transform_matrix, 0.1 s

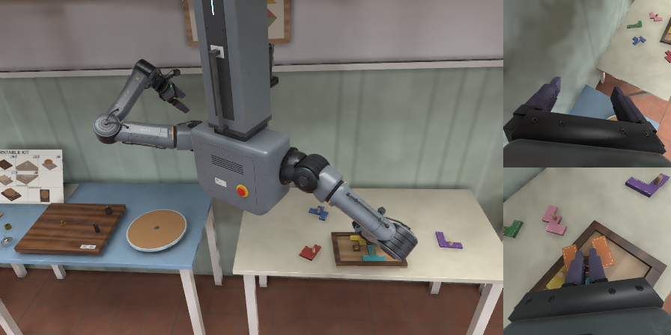R 437 -376 87, 69 -12 -71, -17 -99 0, 13. L 241 522 600, 61 -19 -77, -60 -75 -29, 94. Base. Camera -918 -750 1333, 66 51 -55, 58 -81 -6
right matrix: 0.700 -0.167 0.694 0.437 -0.118 -0.986 -0.118 -0.376 0.704 0.000 -0.710 0.087; gripper: 0.013
left matrix: 0.517 -0.599 0.612 0.241 -0.638 -0.746 -0.191 0.522 0.571 -0.291 -0.768 0.600; gripper: 0.094
base: 0.000 0.000 0.000

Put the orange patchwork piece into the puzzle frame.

right matrix: 0.710 -0.012 0.704 0.411 -0.008 -1.000 -0.008 -0.364 0.704 0.000 -0.710 0.086; gripper: 0.000
left matrix: 0.518 -0.598 0.612 0.241 -0.638 -0.746 -0.190 0.522 0.570 -0.292 -0.768 0.600
